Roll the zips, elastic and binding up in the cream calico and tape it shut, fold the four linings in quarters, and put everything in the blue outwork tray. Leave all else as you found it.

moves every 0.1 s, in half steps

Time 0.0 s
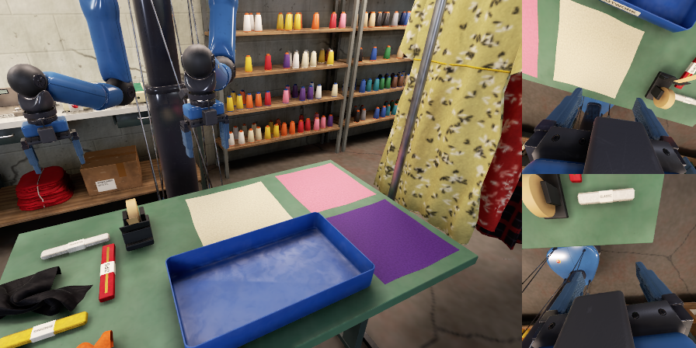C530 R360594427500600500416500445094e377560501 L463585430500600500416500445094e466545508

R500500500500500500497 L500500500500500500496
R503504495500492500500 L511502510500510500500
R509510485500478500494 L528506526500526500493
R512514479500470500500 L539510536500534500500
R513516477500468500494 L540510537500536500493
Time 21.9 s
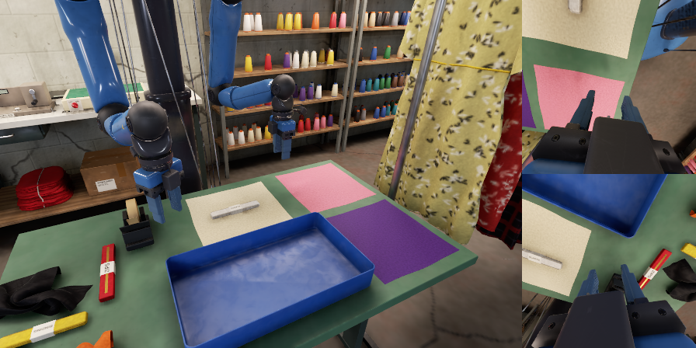C530 R443606385501600501446501416043e397568447 L517611478500600500458500591050e460569531

R428500447498538501500
R428500449499538502500
R431500452500536500500
R436500457500536500500
R444500464499536502500
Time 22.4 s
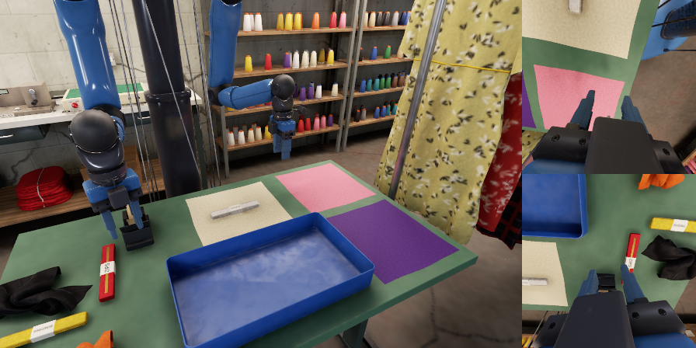C530 R424606372501600501420501440043e392567442 L517611478500600500458500591050e460569531

R451500470499536502500
R459506477500526500500
R465516483500512500500
R471528487499506502500
R474538490499508502500
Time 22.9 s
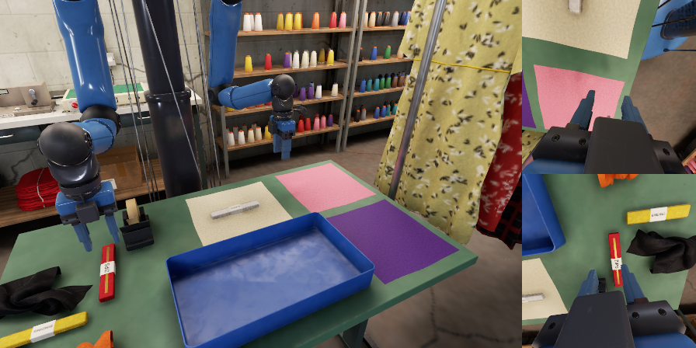C530 R414611366500600500410500455043e389567440 L517611478500600500458500591050e460569531

R480546492500508500500
R485546493500506500500
R492528498
R498508499
R500500500
hold
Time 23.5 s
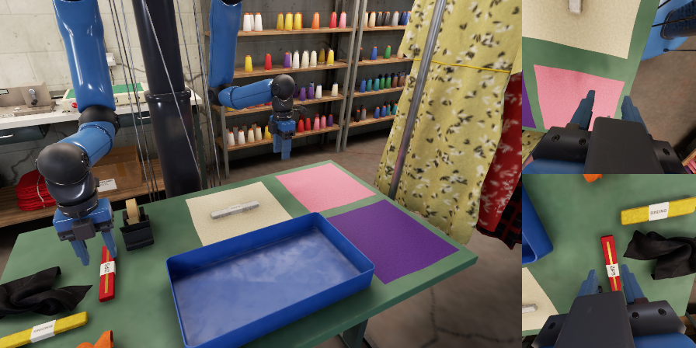C530 R411619365500600501409500459043e388567441 L517611478500600500458500591050e460569531

R500504500
R497528503
R496552505
R496556505
R497548503
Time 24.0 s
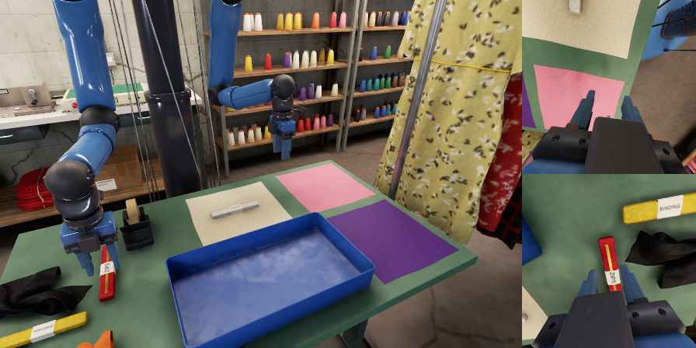C530 R410629366500600501409500459043e387568442 L517611478500600500458500591050e460569531

R499538504
R499530502
R500524500
R500520500
R500516500
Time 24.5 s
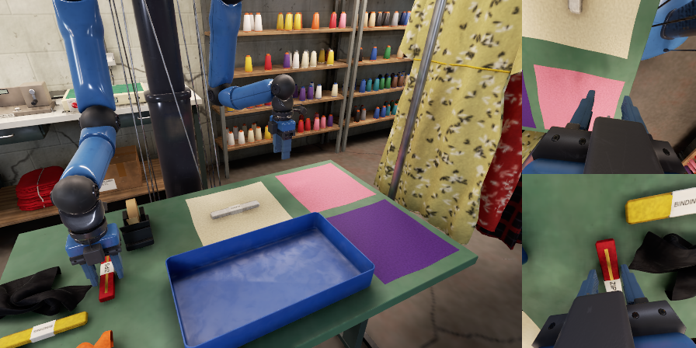C530 R410637366500600501409500459043e387568442 L517611478500600500458500591050e460569531

R500510500
hold
hold
hold
R500500500500502500496
hold
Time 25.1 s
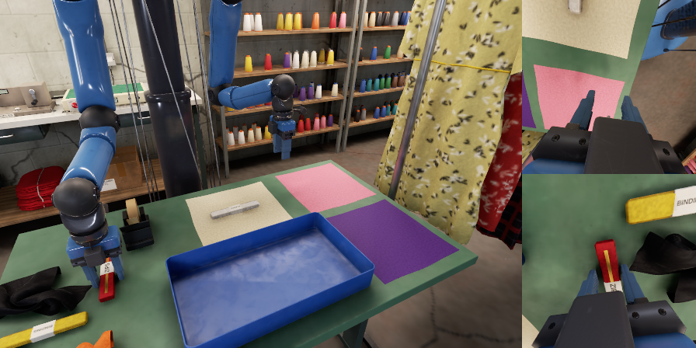C530 R410638366500600501409500460043e387568442 L517611478500600500458500591050e460569531

hold
hold
R500498500500500500496
hold
R500500500500500500496
